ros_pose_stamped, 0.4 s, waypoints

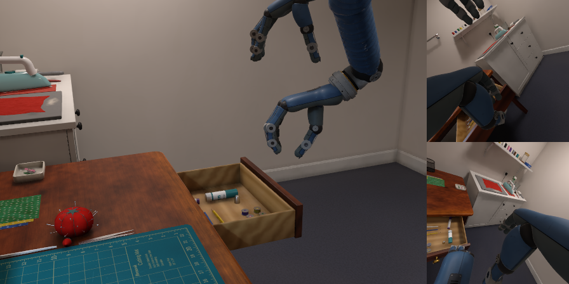R 661 -266 393, 0 0 -100, 100 0 0, 154, tips 26 -17 196, 37 167 199, 7 168 200, -22 168 194. L 616 -183 130, 19 19 -96, -94 -25 -24, 39, tips 27 -43 197, 37 -107 199, 7 -107 199, -22 -109 194. Camera 281 980 551, 43 -85 -32, -90 -44 -3
right_pose: {position: {x: 0.6613, y: -0.2664, z: 0.3926}, orientation: {x: 0.707, y: 0.707, z: -0.001, w: 0.000}}
right_gripper: {position: 0.1536}
right_thumb: {thumb_x: 0.0263, thumb_y: -0.0173, thumb_z: 0.1964}
right_index: {index_x: 0.0371, index_y: 0.1670, index_z: 0.1985}
right_middle: {middle_x: 0.0070, middle_y: 0.1678, middle_z: 0.1996}
right_ring: {ring_x: -0.0221, ring_y: 0.1684, ring_z: 0.1937}
left_pose: {position: {x: 0.6160, y: -0.1834, z: 0.1299}, orientation: {x: -0.791, y: 0.597, z: -0.021, w: 0.134}}
left_gripper: {position: 0.0390}
left_thumb: {thumb_x: 0.0267, thumb_y: -0.0425, thumb_z: 0.1974}
left_index: {index_x: 0.0372, index_y: -0.1075, index_z: 0.1995}
left_middle: {middle_x: 0.0068, middle_y: -0.1074, middle_z: 0.1991}
left_ring: {ring_x: -0.0219, ring_y: -0.1086, ring_z: 0.1939}

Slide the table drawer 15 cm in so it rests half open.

right_pose: {position: {x: 0.6614, y: -0.2665, z: 0.3926}, orientation: {x: 0.707, y: 0.707, z: -0.001, w: 0.000}}
left_pose: {position: {x: 0.6123, y: -0.1863, z: 0.0473}, orientation: {x: -0.811, y: 0.570, z: -0.020, w: 0.133}}
left_gripper: {position: 0.0393}
left_thumb: {thumb_x: 0.0268, thumb_y: -0.0423, thumb_z: 0.1975}
left_index: {index_x: 0.0372, index_y: -0.1075, index_z: 0.1994}
left_middle: {middle_x: 0.0068, middle_y: -0.1072, middle_z: 0.1990}
left_ring: {ring_x: -0.0218, ring_y: -0.1079, ring_z: 0.1938}
